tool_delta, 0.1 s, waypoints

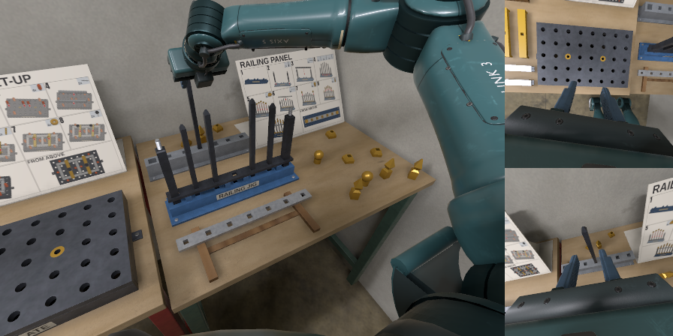R -141 214 561, -34 65 68, 90 1 44, 38. L -404 195 114, -10 94 32, 96 0 29, 45. Base. Head -27 41. Camera 507, 0 66 75, 100 0 0

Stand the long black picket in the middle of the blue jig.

R482500554499501499500 L500501500500500501500 B501501500
